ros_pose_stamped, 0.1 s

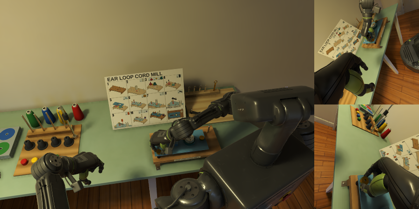R 388 135 859, 0 1 -100, 81 58 0, 8, tips 15 31 124, 16 63 126, 6 44 64, -10 41 57, -21 40 52. L 332 432 996, -1 -1 -100, -40 92 0, 25, tips 15 -19 125, 15 -74 125, 7 -44 74, -10 -41 66, -21 -39 60. Base. Camera -144 405 1770, 63 -32 -71, -48 -87 -3
right_pose: {position: {x: 0.3876, y: 0.1348, z: 0.8586}, orientation: {x: -0.456, y: -0.890, z: -0.004, w: 0.004}}
right_gripper: {position: 0.0079}
right_thumb: {thumb_x: 0.0149, thumb_y: 0.0306, thumb_z: 0.1243}
right_index: {index_x: 0.0157, index_y: 0.0631, index_z: 0.1255}
right_middle: {middle_x: 0.0064, middle_y: 0.0437, middle_z: 0.0641}
right_ring: {ring_x: -0.0099, ring_y: 0.0412, ring_z: 0.0570}
right_little: {little_x: -0.0214, little_y: 0.0400, little_z: 0.0522}
left_pose: {position: {x: 0.3316, y: 0.4322, z: 0.9959}, orientation: {x: 0.206, y: -0.979, z: 0.002, w: 0.005}}
left_gripper: {position: 0.0251}
left_thumb: {thumb_x: 0.0151, thumb_y: -0.0189, thumb_z: 0.1245}
left_index: {index_x: 0.0152, index_y: -0.0741, index_z: 0.1252}
left_middle: {middle_x: 0.0066, middle_y: -0.0440, middle_z: 0.0742}
left_ring: {ring_x: -0.0100, ring_y: -0.0405, ring_z: 0.0659}
left_little: {little_x: -0.0211, little_y: -0.0392, little_z: 0.0598}
base: {forward: 0.0000, left: 0.0000, turn_left: 0.000}

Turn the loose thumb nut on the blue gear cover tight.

right_pose: {position: {x: 0.3872, y: 0.1343, z: 0.8574}, orientation: {x: -0.635, y: -0.773, z: 0.000, w: 0.003}}
right_gripper: {position: 0.0000}
right_thumb: {thumb_x: 0.0175, thumb_y: 0.0474, thumb_z: 0.1193}
right_index: {index_x: 0.0184, index_y: 0.0461, index_z: 0.1198}
right_middle: {middle_x: 0.0064, middle_y: 0.0447, middle_z: 0.0632}
right_ring: {ring_x: -0.0099, ring_y: 0.0420, ring_z: 0.0564}
right_little: {little_x: -0.0209, little_y: 0.0400, little_z: 0.0523}
left_pose: {position: {x: 0.3317, y: 0.4321, z: 0.9959}, orientation: {x: 0.206, y: -0.979, z: 0.002, w: 0.005}}
left_gripper: {position: 0.0247}
left_thumb: {thumb_x: 0.0154, thumb_y: -0.0193, thumb_z: 0.1242}
left_index: {index_x: 0.0152, index_y: -0.0741, index_z: 0.1251}
left_middle: {middle_x: 0.0066, middle_y: -0.0440, middle_z: 0.0743}
left_ring: {ring_x: -0.0101, ring_y: -0.0404, ring_z: 0.0651}
left_little: {little_x: -0.0216, little_y: -0.0391, little_z: 0.0594}
base: {forward: -0.0001, left: -0.0002, turn_left: -0.001}
